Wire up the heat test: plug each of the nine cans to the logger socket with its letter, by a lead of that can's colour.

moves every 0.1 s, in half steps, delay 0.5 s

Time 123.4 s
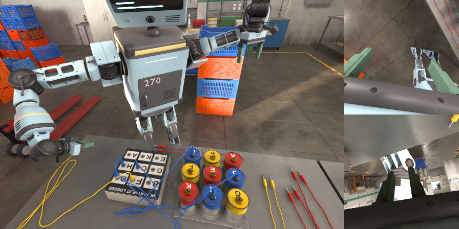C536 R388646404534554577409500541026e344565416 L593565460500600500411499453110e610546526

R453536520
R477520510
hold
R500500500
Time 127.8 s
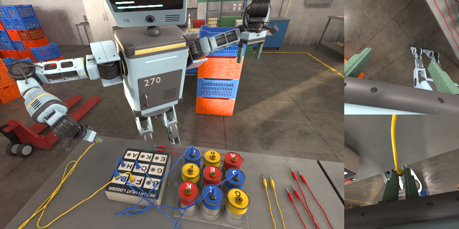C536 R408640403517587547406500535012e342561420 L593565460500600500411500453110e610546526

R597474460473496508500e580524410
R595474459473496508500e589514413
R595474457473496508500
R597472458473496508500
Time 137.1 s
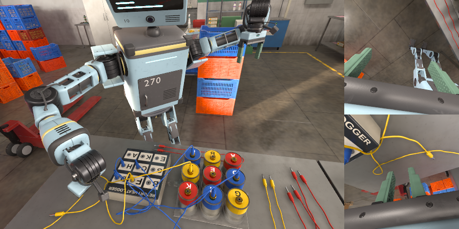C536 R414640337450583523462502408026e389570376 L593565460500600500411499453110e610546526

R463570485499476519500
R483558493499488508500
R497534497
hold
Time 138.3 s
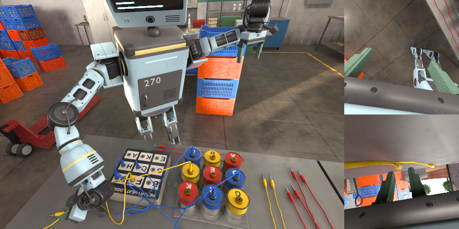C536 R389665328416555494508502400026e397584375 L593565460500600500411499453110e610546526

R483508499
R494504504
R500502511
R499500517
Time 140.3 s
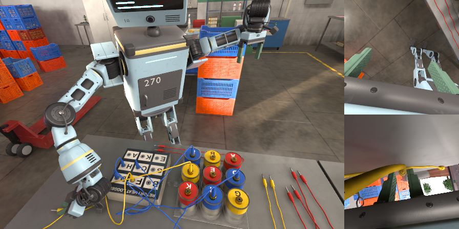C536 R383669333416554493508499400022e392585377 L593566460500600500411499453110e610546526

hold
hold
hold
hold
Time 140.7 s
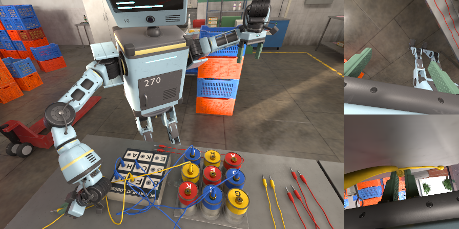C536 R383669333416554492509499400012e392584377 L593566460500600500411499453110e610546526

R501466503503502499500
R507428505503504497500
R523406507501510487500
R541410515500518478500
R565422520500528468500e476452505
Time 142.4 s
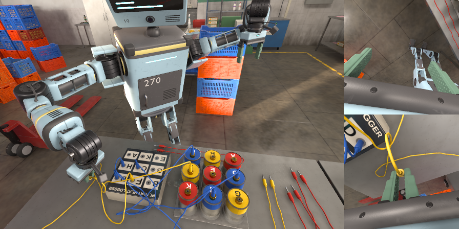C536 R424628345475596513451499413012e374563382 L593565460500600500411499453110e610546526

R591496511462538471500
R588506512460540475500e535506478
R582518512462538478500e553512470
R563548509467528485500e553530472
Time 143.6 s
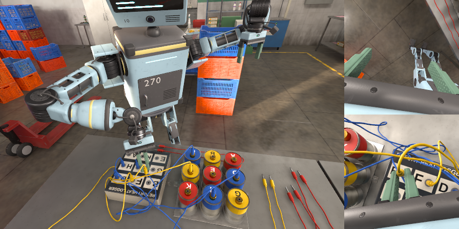C536 R472637353518585450406500467012e386573377 L593565460500600500411499453110e610546526

R499510502
R500518504
R500518504
R499512502
R500510500
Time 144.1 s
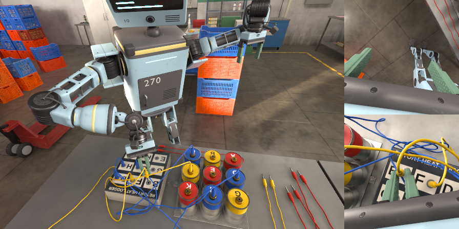C536 R472639353518585450406500467012e386573377 L593565460500600500411499453110e610546526

R500510500
hold
R500504500
hold
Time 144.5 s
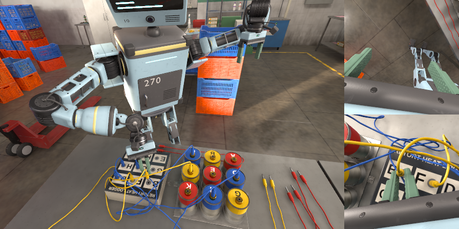C536 R472642353518585450406500467012e387575377 L593565460500600500411499453110e610546526

hold
hold
R499504502
R499508502
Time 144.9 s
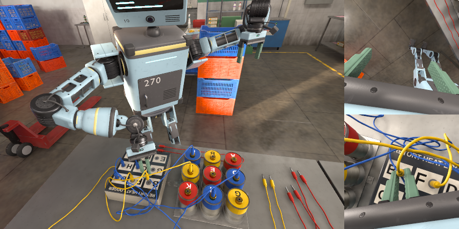C536 R472644353518584450406500467012e387576377 L593565460500600500411499453110e610546526

R499512502
R499512502
R499510502
R499514502
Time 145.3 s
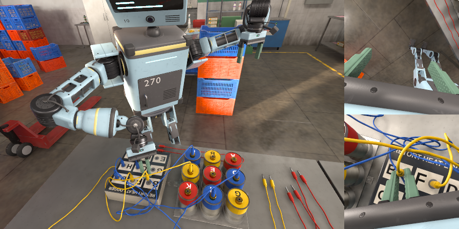C536 R472644353518584450406500467012e387576377 L593565460500600500411499453110e610546526

R499516502
R499518502
R499516502
R499518502
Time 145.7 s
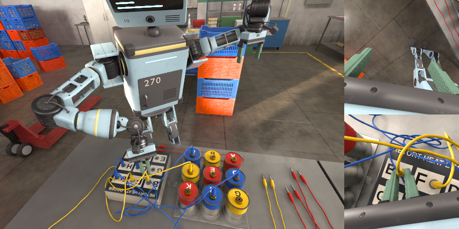C536 R472646353518584449406500467012e387577377 L593565460500600500411499453110e610546526

R499522502
R499524502
R499526502
R499526502
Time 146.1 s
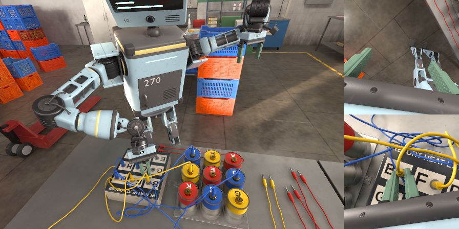C536 R472648353518584449406500467012e388578377 L593565460500600500411499453110e610546526

R499524502
R499524502
R499526502
R499528502
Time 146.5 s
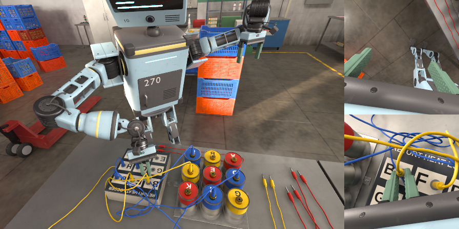C536 R472649353518584448406500467012e388579377 L593566460500600500411499453110e610546526

hold
hold
hold
hold
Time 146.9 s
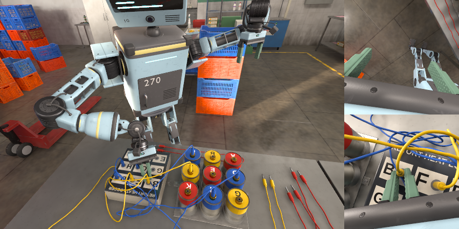C536 R472650353518584448406500467012e388579377 L593565460500600499411499453110e610546526

R497526503
R498528504
R498528504
hold
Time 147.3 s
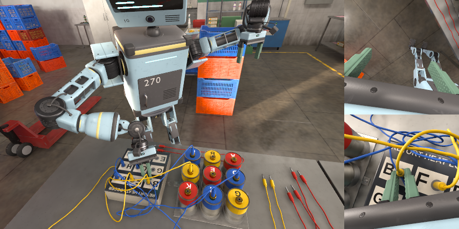C536 R472650353518583448406500467012e388580377 L593566460500600500411499453110e610546526

R498530504
R501502498500500500500
hold
hold
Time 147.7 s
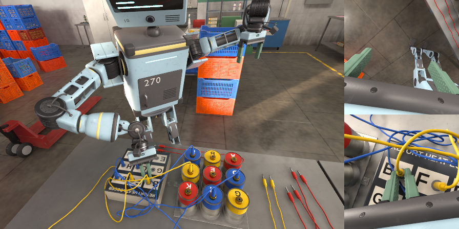C536 R472651353518583448406500467012e388580377 L593565460500600499411499453110e610546526

hold
hold
hold
R501500498500500500514
hold
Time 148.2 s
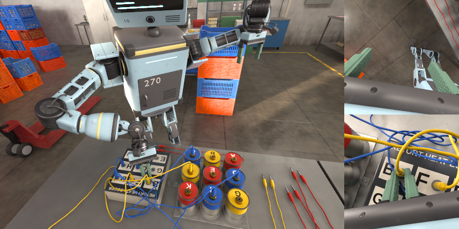C536 R472651353518583448406500467012e388580377 L593565460500600500411499453110e611546526

hold
hold
R498498504
R494478521
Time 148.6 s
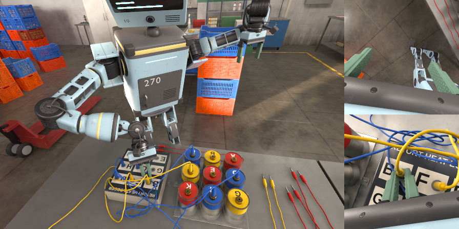C536 R472651353518583448406500467015e388580377 L593565460500600499411499453110e610546526

R486452540
R478428543504496500500
R472418532507492503500e456450512
R454436503518478509500
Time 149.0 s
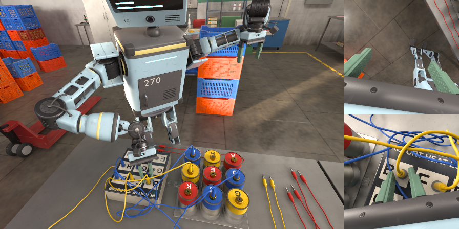C536 R472650353518583448406500467026e388580377 L593565460500600499411499453110e610546526

R436464478528464516500
R422486464534456518500
R421496461533454520500
R421502461531454524500
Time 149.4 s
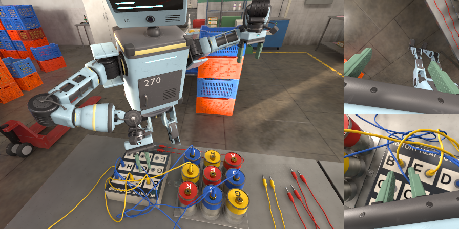C536 R467636361519584450407500464026e381573379 L593565460500600499411499453110e610546526

R419504460528454527500
R415506459525452530500
R413508458524452531500
R413514458521454534500e525494482
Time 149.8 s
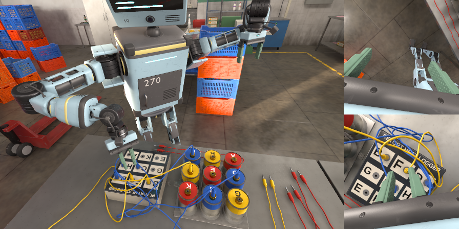C536 R452631354519595476421500438026e367566387 L593565460500600500411499453110e610546526

R414522456517454537500e528494479
R415530454513452538500e530500480
R413536454510452539500
R410536450506454539500
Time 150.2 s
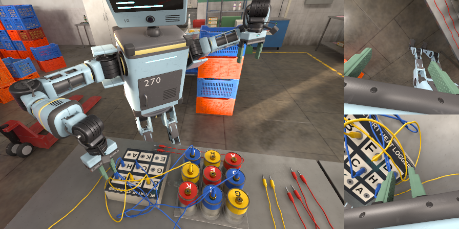C536 R434632345502600499447500415026e368565387 L593565460500600500411499453110e610546526

R411542448505454541500
R414540447500452541500
R415538444497452540500e514510493
R415538444493452538500e509512495
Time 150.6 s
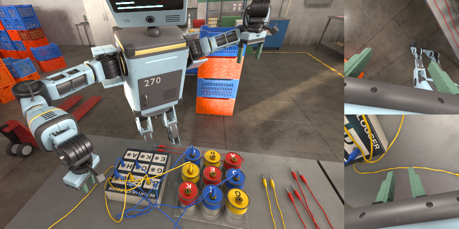C536 R416637335475597505479500402026e374565383 L593565460500600499411499453110e610546526

R416538442489452539500e503516499
R418542441487452538500
R421546440486452535500
R425550441483456530500
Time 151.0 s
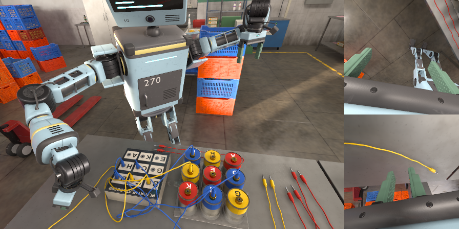C536 R397646324448585494513501401026e378568381 L593565460500600500411499454110e610546526

R429550447483462525500e496544509
R442544457489474517500
R460534471493484508500
R483518484
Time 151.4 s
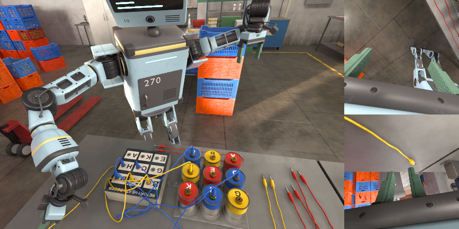C536 R379654311434568467545501411026e378573381 L593565460500600500411499453110e610546526

R495508496
hold
hold
hold
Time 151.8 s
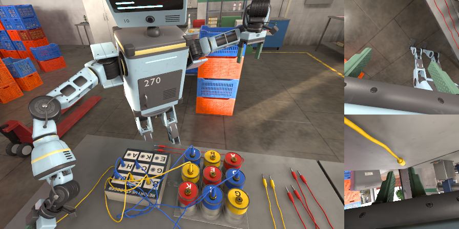C536 R366663301434555449561500421026e379581382 L593565460500600499411499453110e610546526

hold
R500502500
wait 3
R490508494499494502496
R477514486499490502500
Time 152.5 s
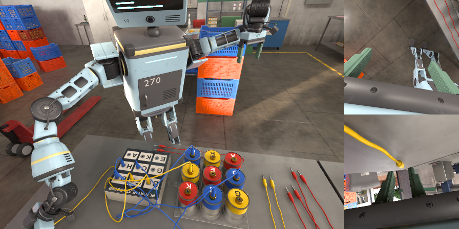C536 R366664301434555448562500421026e379581382 L593565460500600500411499453110e610546526

R475516483499492502500
R479514483500496500500
R489514489
R497512497
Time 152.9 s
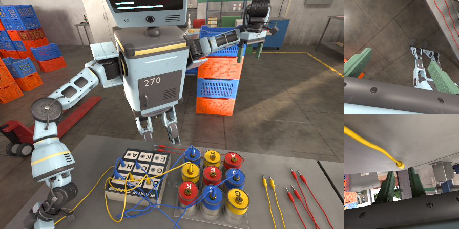C536 R365665300435554447563500423022e379582382 L593565460500600500411499453110e610546526

R500510500
R498508499
R500506500
hold
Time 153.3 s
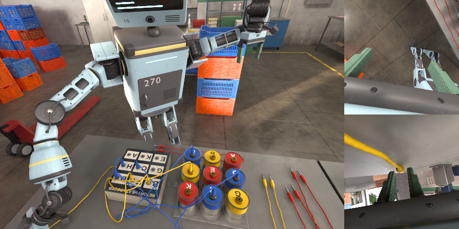C536 R361668297437554445566500425022e381585382 L593565460500600500411499453110e610546526

hold
R500504500502500501478
R504498502
R518476514504504495500
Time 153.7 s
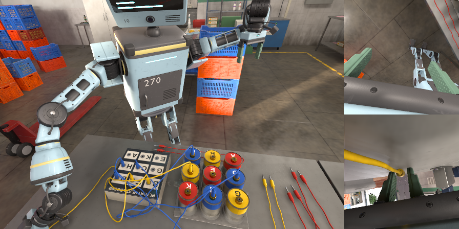C536 R361670297437554444566500425022e382586382 L593565460500600499411499453110e610546526

R537452526508508490500
R560442538510514487500
R578448547513516484500e481454503
R585452550514518482500e489460500
R586454553515518480500e494466500
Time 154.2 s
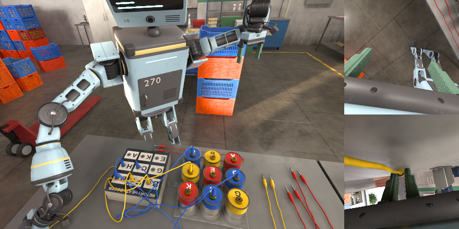C536 R361669297437554445566501425013e380584382 L593566460500600500411499453110e611546526

R588458553513518479500e499474497
R589454552511518479500
R591458552513518479500
R592456549511520479500
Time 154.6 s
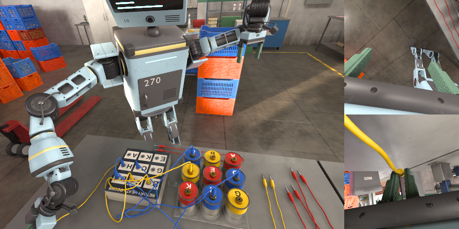C536 R375658306438565456558500419012e375574383 L593565460500600500411499453110e610546526

R592454549511520479500
R592454549511518479500e518480488
R595456548510518476500e521480487
R598460546508518475500e522486488
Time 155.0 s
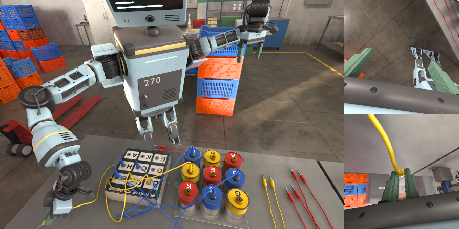C536 R393648318444577470548500412012e375569382 L593565460500600500411499453110e610546526

R600464547508518475500e525490486
R600466545507520477500e529490486
R600466545505520476500e529492486
R601464544506518474500e529490488
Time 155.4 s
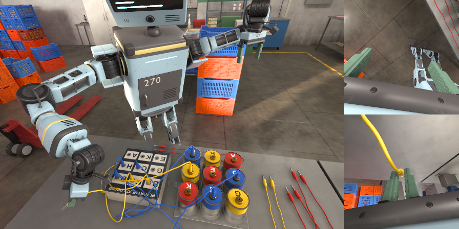C536 R413638328454587483535500406012e378566380 L593565460500600500411499453110e610546526

R601470544506518474500e531494487
R603468540504518476500e531494487
R603468540502518475500e533494488
R603468540502520475500e535494488
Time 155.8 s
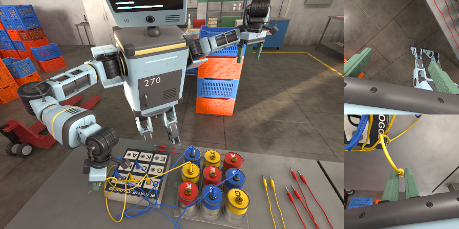C536 R434630338468595493522500402012e384563377 L593565460500600500411499453110e610546526

R603468538500520474500e537494489
R604472536500518474500e539498488
R605470534498518473500e543496490
R605468534498518473500e545496490
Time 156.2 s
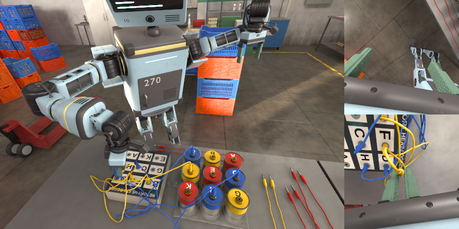C536 R456623348485599499509500400012e391562374 L593566460500600500411499453110e610546526

R606466532498518473500e549494492
R606470532497518475500
R607468529495518474500
R605474528494518474500
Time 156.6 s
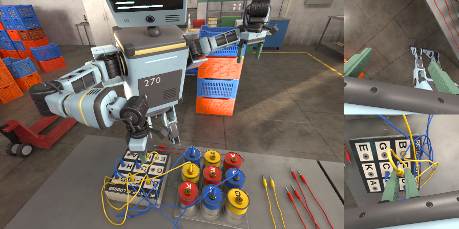C536 R478617356504600500494500400012e400561372 L593565460500600500411499453110e610546526

R607482529493520475500
R608492527491520475500e569500500
R609506525491518475500e570506503
R600524524490518477500e569520506
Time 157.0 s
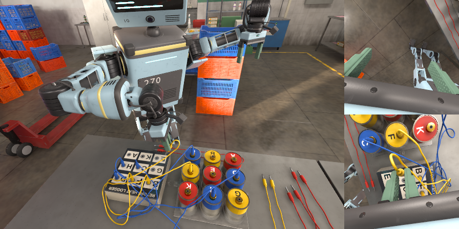C536 R501610364523597496481500402012e412560370 L593565460500600500411500453110e610546526

R581552518492514482500e559536509
R557574513493510484500e544546509
R530578506
R510562502
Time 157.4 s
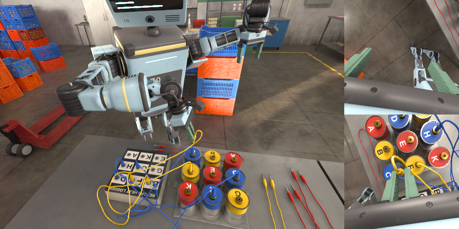C536 R524607370539591486466500406012e427561370 L593565460500600500411500453110e610546526

R500534500
hold
hold
hold
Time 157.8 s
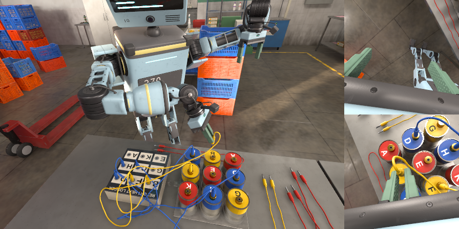C536 R540618374548585478458500409012e437569372 L593565460500600500411499453110e610546526

R500502500500502500500
R499508502498502499500
R500514504
R499514502499500497500
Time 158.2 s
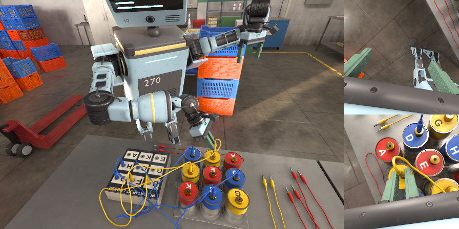C536 R541624374549584477458500409012e437572372 L593565460500600500411499453110e610546526

R500512500
R500510500
R500510500
hold
